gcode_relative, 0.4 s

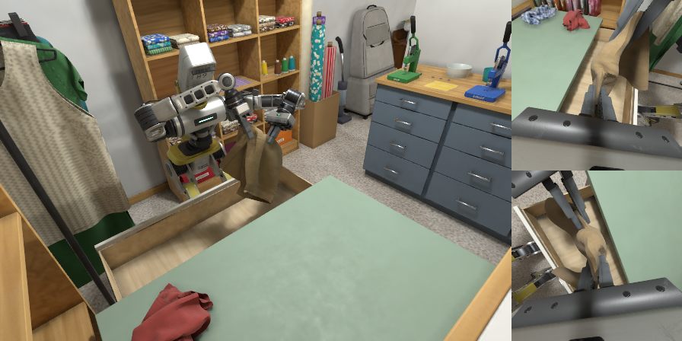R 457 6 1024, 36 14 -92, 93 -17 33, 8. L 472 86 976, 21 -80 -56, -98 -14 -15, 8. Base. Camera 1253 -518 1523, -68 46 -57, 60 80 -7

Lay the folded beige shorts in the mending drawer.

T1 G91 G1 X-2.3 Y-3.7 Z4.6 A-10.2 B7.0 C2.7 S7.7
T2 G91 G1 X-4.3 Y-4.4 Z-11.8 A-4.2 B-0.1 C-4.2 S4.7
